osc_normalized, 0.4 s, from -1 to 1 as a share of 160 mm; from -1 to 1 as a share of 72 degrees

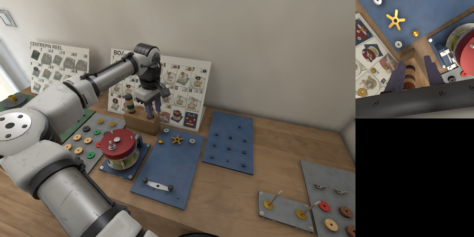R 701 271 166, 0 0 -100, -95 31 0, 37. Base. Head 18 43. Camera 249 26 602, 70 23 -68, 31 -95 0

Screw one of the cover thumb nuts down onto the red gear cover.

[0.257, -0.152, -0.264, 0.000, -0.002, 0.231, 0.33, 0.000, 0.000, 0.000, 0.000, 0.000]
